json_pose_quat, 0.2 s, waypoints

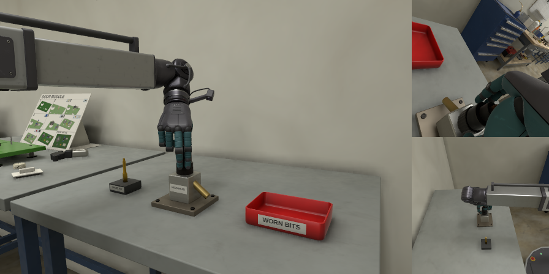R 665 -195 107, 0 -1 -100, -82 -57 1, 48, tips 15 16 122, 24 79 123, 6 78 123, -8 31 78, -18 32 70. Base. Camera 133 -586 264, 84 52 -16, 52 -85 -2
{"arm": {"position": [0.665, -0.195, 0.107], "rotation": [0.004, 0.885, -0.465, 0.000], "gripper": 0.048, "thumb": [0.015, 0.016, 0.122], "index": [0.024, 0.079, 0.123], "middle": [0.006, 0.078, 0.123], "ring": [-0.008, 0.031, 0.078], "little": [-0.018, 0.032, 0.070]}, "base": [0.000, 0.000, 0.000]}

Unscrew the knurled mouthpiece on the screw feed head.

{"arm": {"position": [0.665, -0.196, 0.097], "gripper": 0.047, "thumb": [0.015, 0.017, 0.122], "index": [0.024, 0.078, 0.123], "middle": [0.006, 0.076, 0.122], "ring": [-0.009, 0.031, 0.078], "little": [-0.018, 0.033, 0.070]}}
